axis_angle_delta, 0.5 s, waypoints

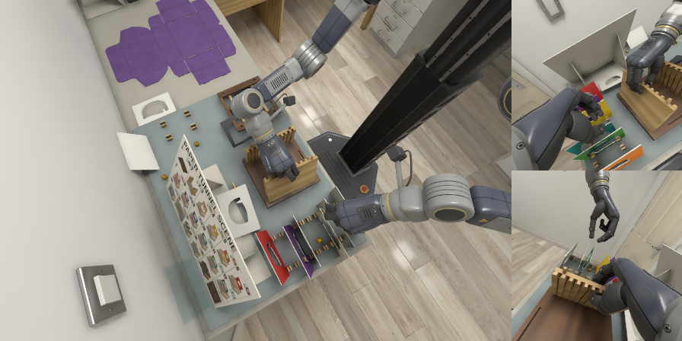R 450 50 141, -22 32 -92, 10 95 31, 10, tips 14 34 124, 24 59 125, 8 60 126, -10 43 56, -22 42 51. L 409 202 203, -3 -26 -97, -99 12 0, 12, tips 15 -33 124, 23 -60 125, 6 -60 126, -10 -40 66, -21 -39 60. Base. Camera 640 211 813, -14 -30 -94, -89 46 -1

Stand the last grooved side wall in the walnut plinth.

right position: 0.2 0.3 -0.1; rotation: -0.88 0.47 0.00 1.7; gripper: 0.0; thumb: 0.5 2.6 -1.1; index: -0.2 -1.3 -0.5; middle: -0.2 -1.5 -0.7; ring: 0.0 0.0 0.0; little: 0.0 0.0 0.0
left position: 0.0 0.0 0.0; thumb: 0.0 0.0 0.0; index: 0.0 0.0 0.1; middle: 0.0 0.0 0.0; ring: 0.0 0.0 0.0; little: 0.1 0.0 -0.1
base: 0.0 0.0 0.0
